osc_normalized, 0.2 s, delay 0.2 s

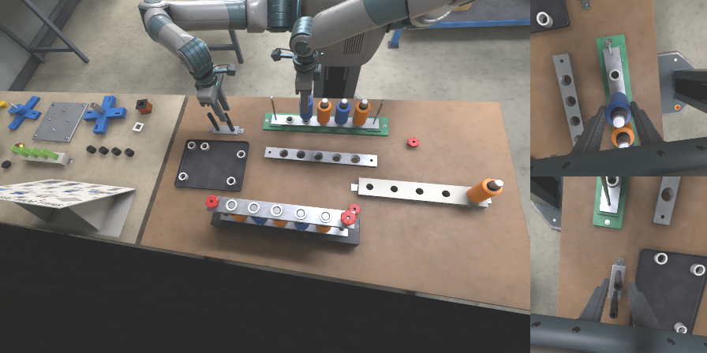R 448 -397 121, 0 0 -100, 100 1 0, 38. L 395 -105 129, -1 0 -100, -100 -1 1, 47. Base. Camera 964 -33 844, -36 -21 -91, -17 97 -16

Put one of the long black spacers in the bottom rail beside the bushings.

[-0.003, 0.000, -0.005, -0.008, -0.008, 0.000, 0.99, -0.003, 0.000, -0.048, 0.000, 0.000, 0.000, 0.42, 0.000, 0.000, 0.000]
